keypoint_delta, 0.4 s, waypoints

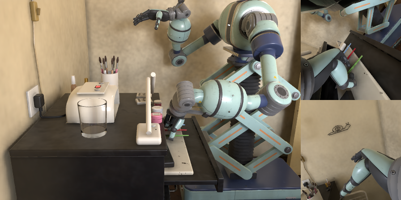R -22 60 1438, -51 53 -68, -86 -30 41, 96, tips 15 -12 123, 21 106 124, 4 106 125, -13 107 122. L 69 429 944, -31 95 3, -10 0 -100, 13, tips 17 -27 107, 17 -66 107, 6 -44 75, -10 -40 66. Camera 439, 0 29 96, 100 0 0

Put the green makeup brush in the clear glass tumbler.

R499500500 L500505500501499505500499495t500495500i500504501m500500500r500500500
